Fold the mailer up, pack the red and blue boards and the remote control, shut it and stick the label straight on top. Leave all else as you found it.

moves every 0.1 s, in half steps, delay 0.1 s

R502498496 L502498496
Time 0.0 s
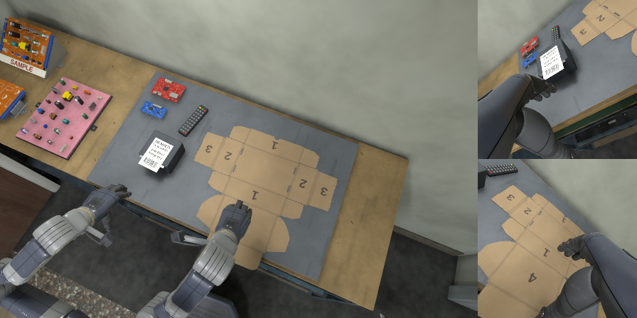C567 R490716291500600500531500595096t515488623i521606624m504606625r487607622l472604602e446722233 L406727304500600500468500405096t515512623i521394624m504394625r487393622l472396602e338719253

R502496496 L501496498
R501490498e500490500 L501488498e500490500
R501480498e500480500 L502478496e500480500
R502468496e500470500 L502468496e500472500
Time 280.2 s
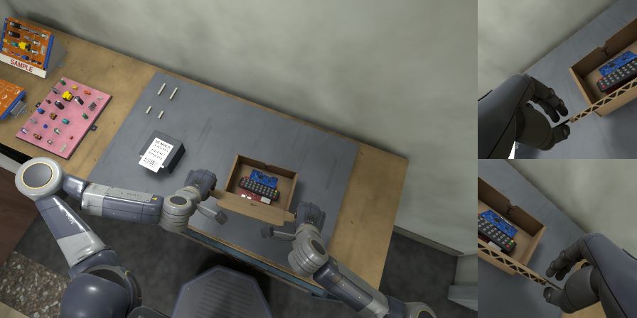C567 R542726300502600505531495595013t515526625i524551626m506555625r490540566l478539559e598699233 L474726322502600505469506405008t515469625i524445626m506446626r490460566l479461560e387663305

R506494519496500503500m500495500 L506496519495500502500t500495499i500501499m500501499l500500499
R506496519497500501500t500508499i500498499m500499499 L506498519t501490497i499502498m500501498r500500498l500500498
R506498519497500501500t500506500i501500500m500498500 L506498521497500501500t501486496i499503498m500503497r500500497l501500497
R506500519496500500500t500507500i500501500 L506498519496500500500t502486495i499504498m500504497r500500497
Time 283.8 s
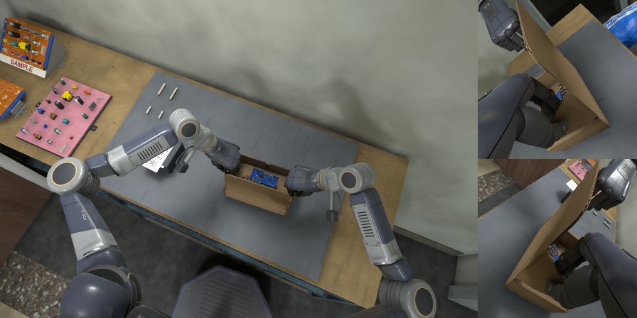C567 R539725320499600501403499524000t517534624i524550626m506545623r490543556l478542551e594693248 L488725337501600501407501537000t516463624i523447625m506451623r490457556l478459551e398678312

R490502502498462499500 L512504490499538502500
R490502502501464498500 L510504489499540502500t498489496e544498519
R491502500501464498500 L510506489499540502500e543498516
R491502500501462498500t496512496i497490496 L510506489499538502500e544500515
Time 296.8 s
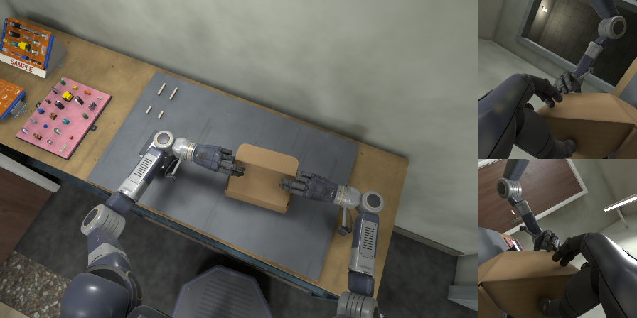C567 R538731328430557543434425491059t515509624i523582625m506583625r490540566l479539560e577724238 L494730341583556496451575544059t514491624i524417625m506417626r490460566l479461560e401719293

R505520522464500509500t500504500e507476537 L507520521466500510500t501495500
R504520520469500509500t501504500e504474538 L506518519469500509500r499500499
R501512512479500506500t501504500 L504510511479500506500
R499504502t501504500 L502502501t501496500
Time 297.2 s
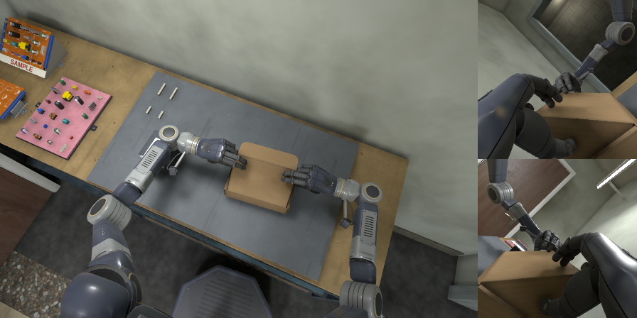C567 R539735332426560530439421508058t515510624i523582625m506583625r490540566l479539560e578720244 L495734346579559484446579527057t515490624i524417625m506417626r490460566l479461560e405716298

hold
Rr500500501
Rt500504500 L496498494t501500500i500496500m500496500
L482488487504498502500t501511500i500487500m500487500
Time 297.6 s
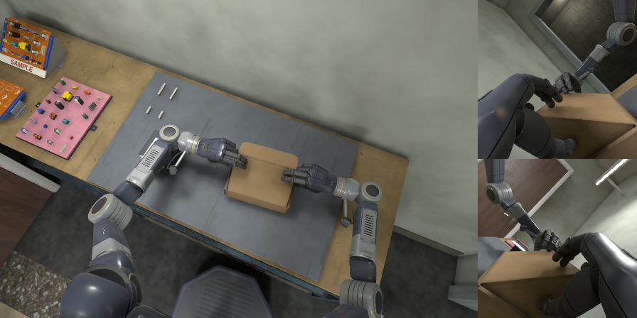C567 R539735332426560530439421508058t515511624i523582625m506583625r490540566l479539560e578720244 L495734345579560484445579527058t515490625i524417625m506416626r489460566l479461560e405716298

L467478477504494502500t501522499i500480500m500480500r501500500
L470484470500486509500
L483494465494480517500t499511498m500491499
Rm500498500 L494500466490476520500i500498499e454504458
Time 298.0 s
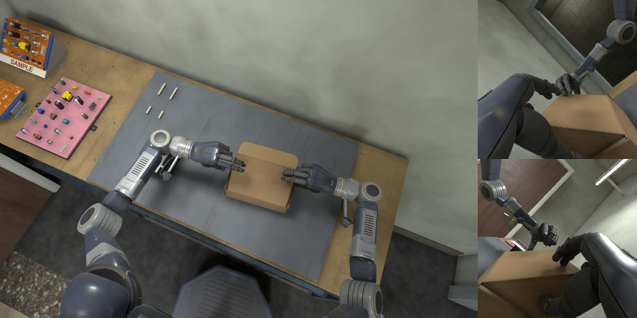C567 R539735332426560530439421508057t515511624i523582625m506584625r490540567l479539560e578720244 L490732341576564490439576523096t516510624i524397625m506398626r490460566l479461560e398718292

Rr500500499 L502504468490476520500t499500500
L502504468490476522500i500498499
Rt501503500m500498500 L501504470490476522500
L501504470490476520500
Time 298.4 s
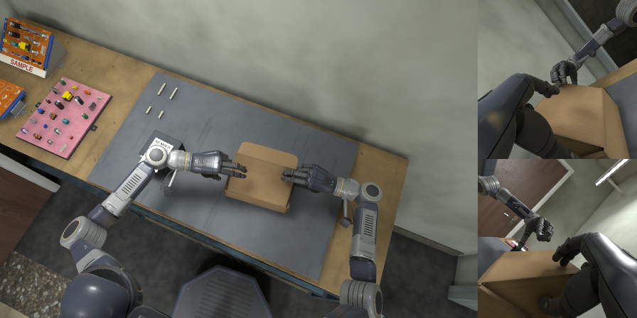C567 R539735332426560530439421508057t515512624i523582625m506584625r490540566l479539560e578720244 L490733334564577498424564502096t515511623i524400626m506396625r490460566l479461560e386718281

Rm500497500r499500500 L502506468490476520500
Rt501502500 L505506467490476522500e461452503
L511508468489476519500e464440518
L529512467493486510500e487460527
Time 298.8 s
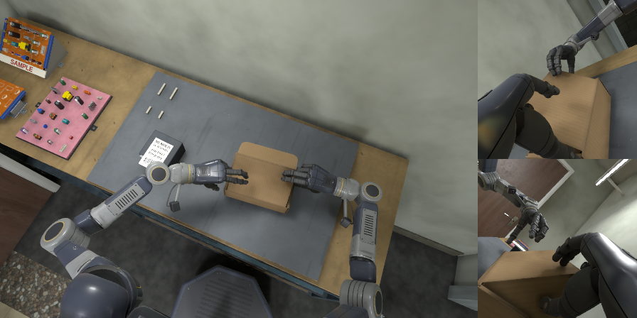C567 R539735332426560530439421508056t515512624i523582625m507583625r489540566l478539560e578720244 L491735327552586503416551482096t515510624i524400626m506396625r490460566l479461560e378708281

Rt502501501r501500500 L547518467
L556520472500506496500
L556520481502510492500
L546518493504506491500
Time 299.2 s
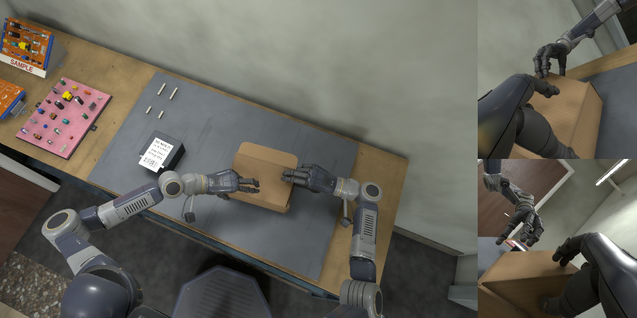C567 R539735332426560530439421508056t515512625i523582625m507583626r490540566l478539560e578720244 L502740321553585501416553484096t515510624i524400626m506396625r490460566l479461560e383711286

L533516500503500493500
Rt501500499 L523514507503498495500
L520512510502498496500
L511506505
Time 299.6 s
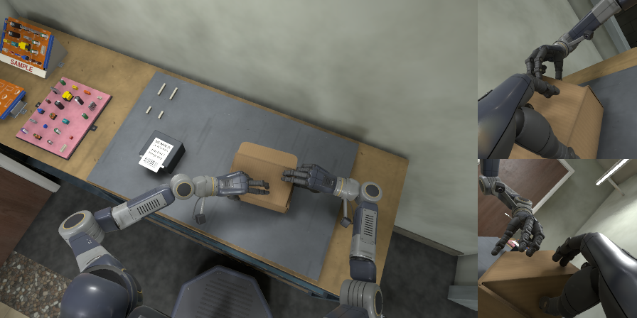C567 R539735332426560530439421508056t516511625i523582625m507583626r490540566l479539560e578720244 L509743323557582503419556485096t515510624i524400626m506396625r490460566l479461560e389717286

L503502499501498498500
hold
Rt499499500
R500496496
